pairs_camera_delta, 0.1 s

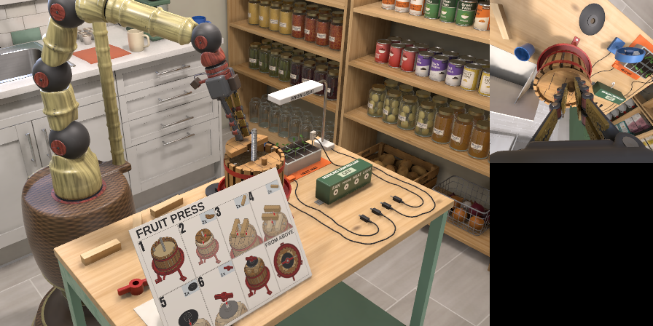R -15 -87 1501, 31 87 37, 34 -47 81, 15. Base. Camera 948, -1 -87 -50

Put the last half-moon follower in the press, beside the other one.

position x=+2 y=+1 z=-1 rotation rx=+0.0 ry=+0.7 rz=+0.4 grip=-7 | base forward=+0 left=+0 turn_left=+0.0
